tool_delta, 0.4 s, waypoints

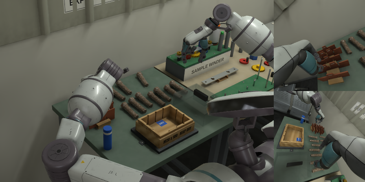R 289 874 1620, 0 100 0, -99 0 -15, 34, tips 22 21 153, 22 95 155, 8 55 93. L -167 1001 1448, -6 100 6, 75 8 -65, 5, tips 21 -39 152, 24 -73 154, 9 -54 92. Base. Camera 1126, 2 55 84, 100 -3 0

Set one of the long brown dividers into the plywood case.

R500500500500500500499t500500500i500500500m500500499 L500500500500500500503t500501501i499495501m500500501 B500500500
